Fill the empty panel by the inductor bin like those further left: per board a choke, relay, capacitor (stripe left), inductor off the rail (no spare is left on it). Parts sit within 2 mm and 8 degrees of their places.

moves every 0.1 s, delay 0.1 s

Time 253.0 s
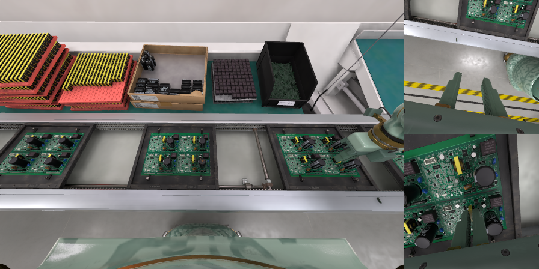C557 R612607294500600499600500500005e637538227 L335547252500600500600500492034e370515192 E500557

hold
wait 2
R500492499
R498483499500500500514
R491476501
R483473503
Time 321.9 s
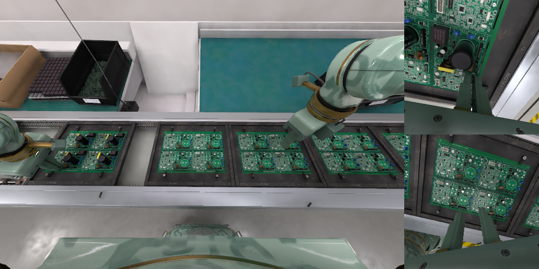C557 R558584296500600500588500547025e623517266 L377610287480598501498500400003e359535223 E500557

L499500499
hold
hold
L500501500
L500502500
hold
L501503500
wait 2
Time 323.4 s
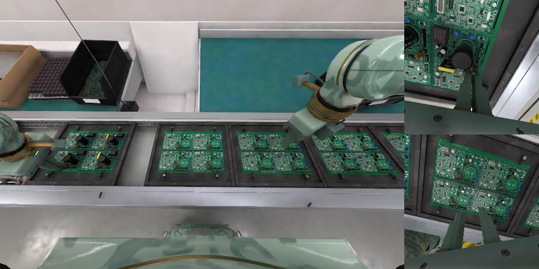C557 R558584296500600500588500547025e624517266 L377610287480598501498500400003e359534223 E500557

L501500498
hold
L499500499
L499500500
hold
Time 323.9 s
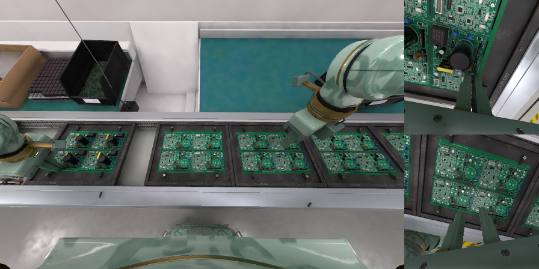C557 R558584296500600500588500547025e623517266 L377610287480598501498500400003e359534223 E500557

L500500501
L501501501
hold
hold
L501500499
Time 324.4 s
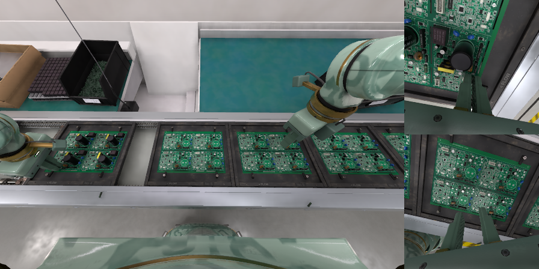C557 R558584296500600500588500547025e624517266 L377610287479598501498500400003e359535224 E500557

L501501499
L500501499
L500501500
hold
hold
hold
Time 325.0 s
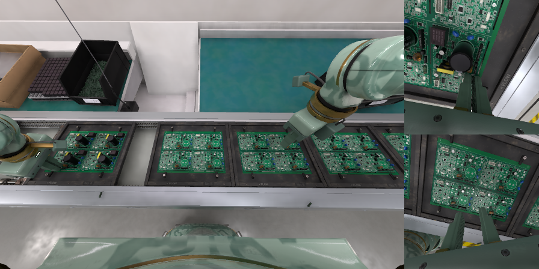C557 R558584296500600500588500547025e624517266 L377611287480598501498500400003e359535224 E500557

L500499500500500500510
L500499500500500500505
hold
hold
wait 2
R502500499500495500509 L500491499
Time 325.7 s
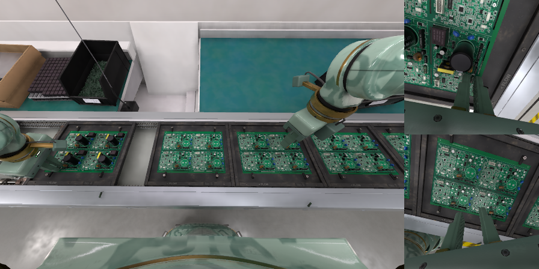C557 R558584296500600500588500547025e624517266 L377610287480598501498500400007e359535224 E500557

R506501498500488500500 L500480499
R511501496500478500500 L500465499
R515502495500469500500 L501456499
R518502494500463500500 L501463499
R520502494500459500500 L500475499
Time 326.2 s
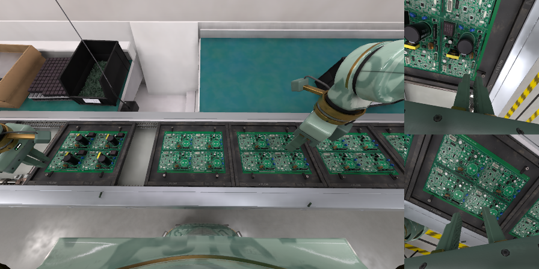C557 R563585295500600500569500573034e627521262 L377597287480598501498501400007e359533220 E500557

R520503494500458499500 L500487500
R520503494501457499500 L500496500
R520502494500458500500
R520502494500458500500
R520502494500457499500
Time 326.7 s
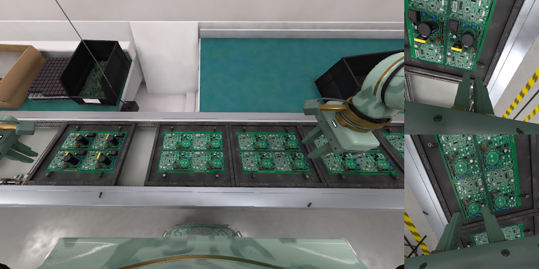C557 R574586292500600500497500600034e633529249 L377590287480598501498500400007e360532220 E500557

R520503493500457499500
R520503493500457500500
R520502494501458500500
R520502494501458499500
R520503494500457499500
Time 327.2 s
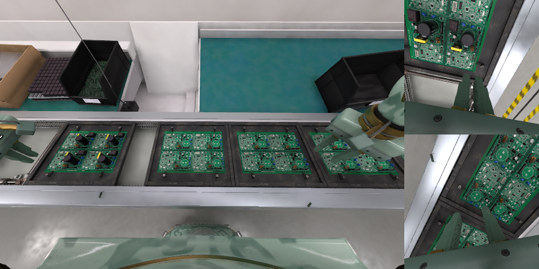C557 R586588288499600500420499561034e636535234 L377590287480598501498500400007e360532220 E500557

R520503494500457499500
R520502494500457500500
R520502494500457500500e500510480 Le499500500
R520502494500458499500e499512481
R518502494500460499500 Le500503501
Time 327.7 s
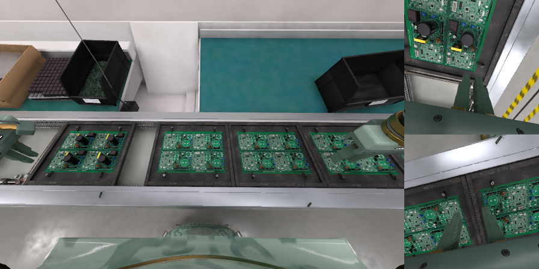C557 R597589285500600500401500484034e637539223 L377590287480598501498500400007e360532220 E500557

R516502494500465500500
R512502496500474500500
R507501498500484500500
R503500499500492500500
hold
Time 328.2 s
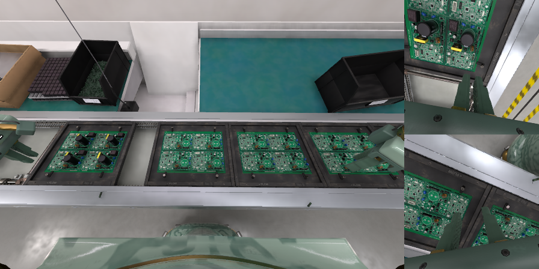C557 R603590283500600500421500439034e636542218 L377590287479598501498500400007e360533220 E500557

hold
hold
B496505500
B490513500
R499498498 B483521499
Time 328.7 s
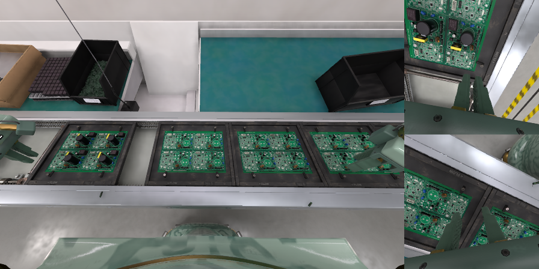C557 R603591283499600500421499439034e636542218 L377590287479598500498500400007e360533220 E500557

B478528499
B474534499
B473536499
B473535499
R500500500 B475532499
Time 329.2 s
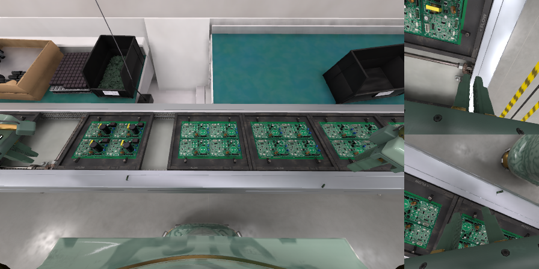C557 R604590283500600500421500439034e636542218 L377590287480598501498500400007e360533220 E500557

B479527499
B484520500
B491511500
hold
hold
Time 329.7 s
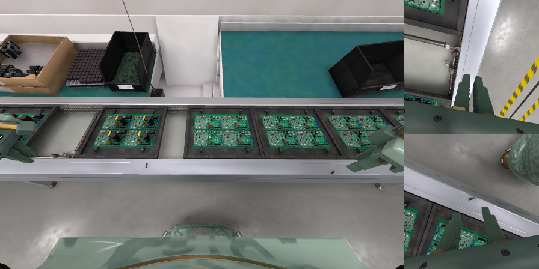C557 R604590283500600500421500439034e636542219 L378590287480598501498501400007e360533220 E500557

hold
hold
hold
hold
R500504500
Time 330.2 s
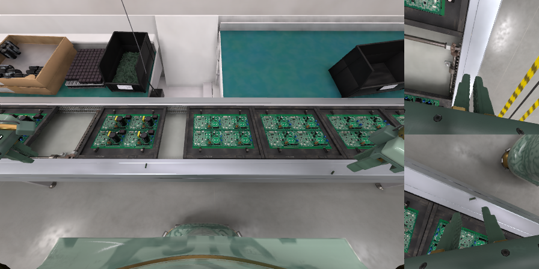C557 R603590283500600500421500439034e636542218 L377590287479598501498500400007e360533220 E500557

R499509500
R499515500
R498520501500499500500
R498518501
R499511500
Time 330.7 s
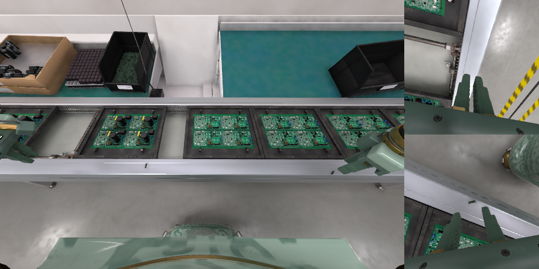C557 R603598284500600500422500438034e636542219 L377590287479598501498500400007e359533220 E500557

R500505500
hold
hold
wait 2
R498506500500500500492
R497513502
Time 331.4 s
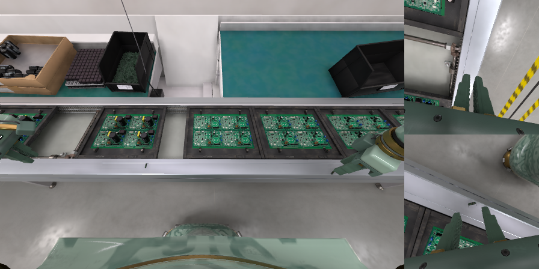C557 R603600284500600500422500438034e636542219 L377590287479598501498500400007e360533220 E500557

R497518503
R497520502
R498515501
R499507500
R500502500
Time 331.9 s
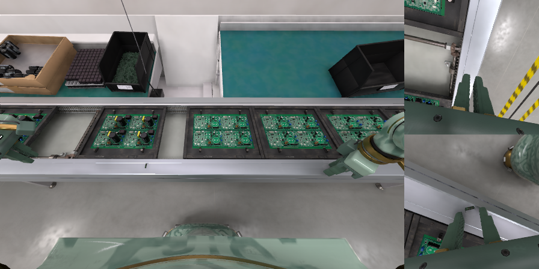C557 R601609285500600500422500438026e636541222 L377590287479598501498500400007e360533220 E500557

hold
hold
hold
R500500500500500500487
hold
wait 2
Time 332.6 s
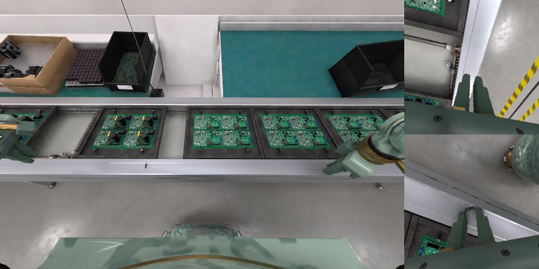C557 R601609285500600500421500438016e636541223 L377590287480598501498500400007e360533220 E500557

R501500500500500500496
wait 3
R500492500500500500490 L508499501499503498505
R498483500500501500500 L519497503498507495500
R487474501498509502500 L534496505497512491500
R473470503496518505500 L549495507496517487500
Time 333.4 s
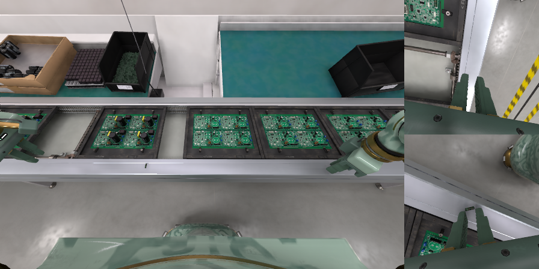C557 R600604285499600500420499440015e636541222 L383589288485599500491499400012e359533222 E500557

R457478506494528509500 L559493509495521484500
R445488508492536511500 L564492510495523483500
R440493509489540512500 L567492510497524481500
R439494509487541512500e492484545 L568492510498523480500
R438493509486541511500 L568491510499523480500
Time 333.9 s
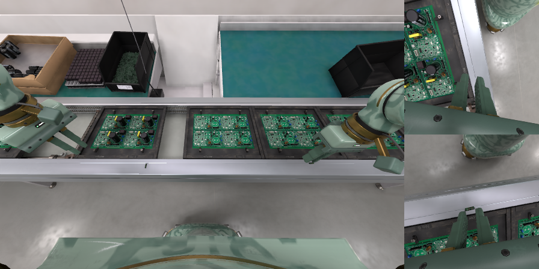C557 R574595289480597491402480498015e636534239 L417586293514599492451500413012e360536240 E500557

R438493509484540510500 L568490510501523480500e513506542
R438493508481539510500 L568490509503523479500
R439493509480538509500 L567490510505522478500
R438492509478537508500e476490542 L568490510506521477500
R438492509476536507500e473491541 L568489511508520477500
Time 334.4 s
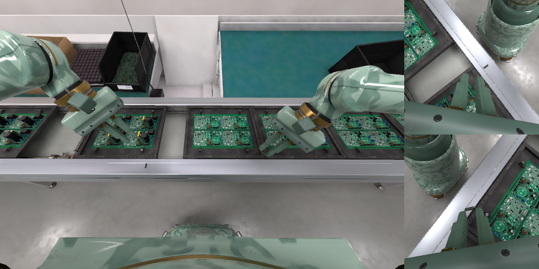C557 R537591294453587481437482575015e624526268 L457580298547586482423531444012e371543268 E500557

R439492509474535507500e469494539 L567489511509519477500
R440492509473534506500e470497535 L566490509510518478500
R444492509473531505500e470499531 L561497506509514481500
R449493509474527505500e470501527 L553505502507510485500
R463494507481519504500e479506518 L536509499504505492500
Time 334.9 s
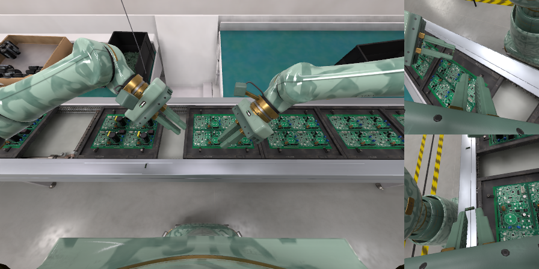C557 R509588298436573476486520597015e610523284 L488577302568569476427562472012e385554282 E500557

R476496504488513503500e489511510 L521510497
R489498502495507502500e498508503 L508507497501500499500
hold
L500500500
hold
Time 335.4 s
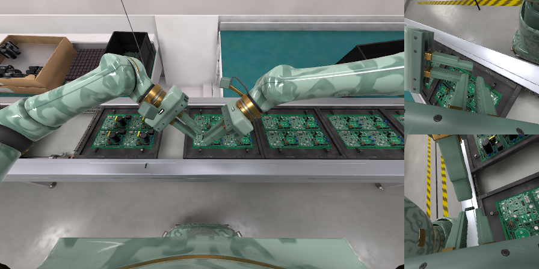C557 R500586299429566476501535594015e604526290 L496581301571567476429566476012e392560285 E500557

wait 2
L504502499499501499500
L508505498498502498500
L509507497
L509507497
L506505497
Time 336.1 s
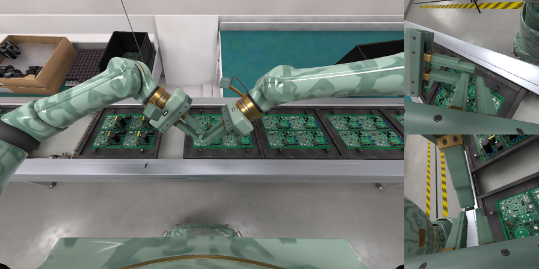C557 R500586299429566476501534594015e604526290 L498583300571565473430567476012e394562286 E500557

L503503498
L501501499
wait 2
L500499500
L499498501500501500500
hold
